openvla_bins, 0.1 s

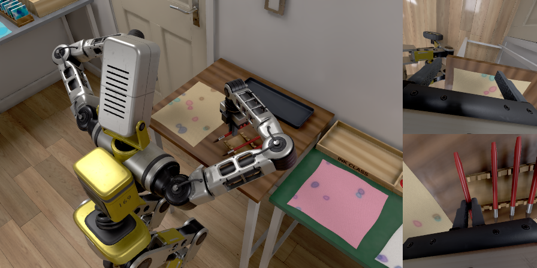R 120 -11 1275, 3 66 75, 56 61 -56, 9. L -234 -201 1377, 3 66 75, 69 -56 46, 110. Base. Camera 1004, -3 -66 -75

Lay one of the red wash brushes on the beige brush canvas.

119 120 131 127 112 110 0 128 128 128 128 128 128 255 128 128 128
